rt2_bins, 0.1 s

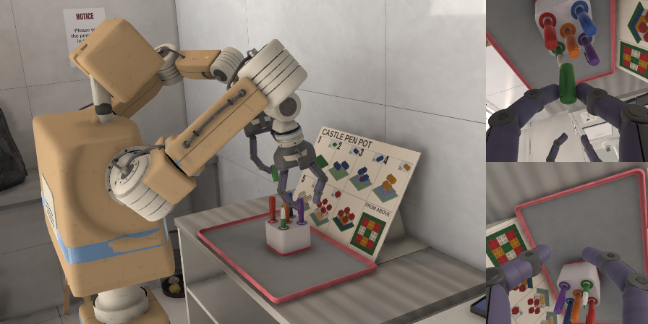R 412 -189 1007, 22 0 -98, -92 32 -21, 29, tips 0 -23 146, 0 23 146. L 447 22 1031, 4 -41 -91, 97 -22 14, 11, tips 0 15 146, 0 -13 146. Base. Camera -197 -1173 1439, 41 87 -27, 89 -44 -7

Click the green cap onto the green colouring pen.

0 128 128 128 128 128 128 196 128 128 128 128 128 128 125 118 119 127 125 131 255 128 128 128 128 128 128 128 128 128
